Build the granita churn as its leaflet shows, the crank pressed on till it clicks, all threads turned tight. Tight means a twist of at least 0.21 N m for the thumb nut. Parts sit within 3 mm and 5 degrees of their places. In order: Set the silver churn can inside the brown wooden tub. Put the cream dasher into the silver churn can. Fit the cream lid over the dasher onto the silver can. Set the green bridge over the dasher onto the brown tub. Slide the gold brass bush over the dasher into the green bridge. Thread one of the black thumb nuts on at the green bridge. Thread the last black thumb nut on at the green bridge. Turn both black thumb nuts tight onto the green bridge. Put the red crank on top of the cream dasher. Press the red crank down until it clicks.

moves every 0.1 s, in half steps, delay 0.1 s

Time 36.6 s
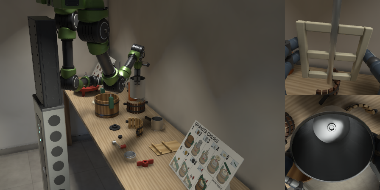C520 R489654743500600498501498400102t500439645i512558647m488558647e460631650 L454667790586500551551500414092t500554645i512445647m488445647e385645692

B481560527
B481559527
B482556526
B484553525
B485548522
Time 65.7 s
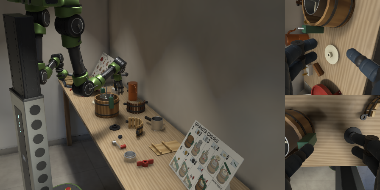C520 R460679746507600506541503409060t500461646i512538646m488538647e411644659 L365682799567573510430568478046t500532645i512469646m488468646e329642712

R566512365498542500500 L394516519513542572500
R564512365498542502500 L394516521507542574500
R562510367498544502500 L396514521501540574500
R562510365498546502500 L400512519499538572500
R560510365498548502500 L414510515497534562500
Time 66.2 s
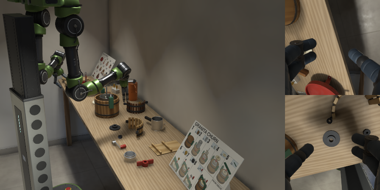C520 R472681722507600504516503401060t500461646i512538646m488538647e405645651 L345686802532595504405531503050t500534645i512467646m488467646e329643716

R560510363498548502500 L432508511497526550500
R558510363498548502500 L458504507498518532500
R560510363498550502500
R558510363498550504500 L492500500
R558510361498550504500
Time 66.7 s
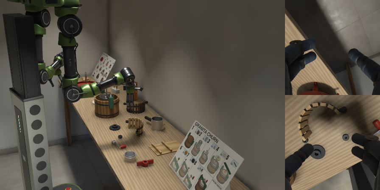C520 R486683693505600502479503402060t500461646i512538646m488538647e399645648 L332687805500600500402501520050t500534645i512467646m488467646e328643719

R558510361498548504500
R558510361498548502500
R556510361498548502500
R554510359498546502500
R554510359500544504500
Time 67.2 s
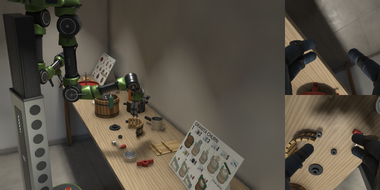C520 R496685668503600500451502413060t500461646i512538646m488538647e401645649 L332687805500600500402500520050t500534645i512467646m488467646e328643719

R550510363500542504500
R545508379500536504500
R535506402500528502500
R521502436498518500500
R510500466498510500500
